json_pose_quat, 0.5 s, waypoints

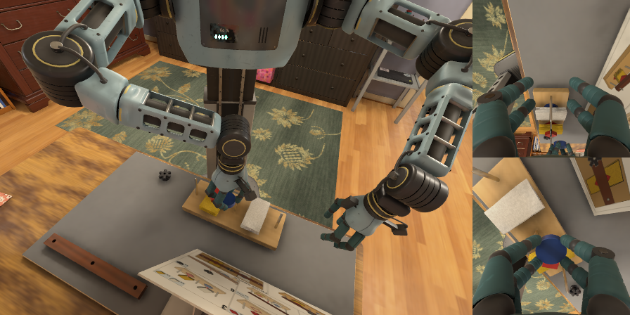R 391 -42 143, 0 -1 -100, 50 -86 1, 25, tips 19 -21 130, 19 20 131, -19 21 131, -19 -21 131. L 491 220 146, -12 -23 -97, 88 -47 0, 49, tips 19 32 131, 19 -32 131, -19 -32 131, -19 32 131. Base. Camera 720 -85 651, -68 11 -72, 8 99 8
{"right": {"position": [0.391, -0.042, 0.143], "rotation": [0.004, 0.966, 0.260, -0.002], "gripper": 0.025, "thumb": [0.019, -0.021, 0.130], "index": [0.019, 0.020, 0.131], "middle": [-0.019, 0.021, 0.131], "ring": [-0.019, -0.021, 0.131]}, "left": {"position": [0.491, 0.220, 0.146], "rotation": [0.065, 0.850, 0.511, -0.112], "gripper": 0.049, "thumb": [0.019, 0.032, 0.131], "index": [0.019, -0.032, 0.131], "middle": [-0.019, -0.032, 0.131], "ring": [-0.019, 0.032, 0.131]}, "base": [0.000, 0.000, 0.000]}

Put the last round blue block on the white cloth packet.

{"right": {"position": [0.399, 0.047, 0.122], "rotation": [0.002, 0.948, 0.318, 0.000], "gripper": 0.010, "thumb": [0.019, -0.014, 0.129], "index": [0.019, 0.009, 0.127], "middle": [-0.019, 0.009, 0.127], "ring": [-0.019, -0.009, 0.127]}, "left": {"thumb": [0.019, 0.033, 0.131], "index": [0.019, -0.033, 0.131], "ring": [-0.019, 0.033, 0.131]}}
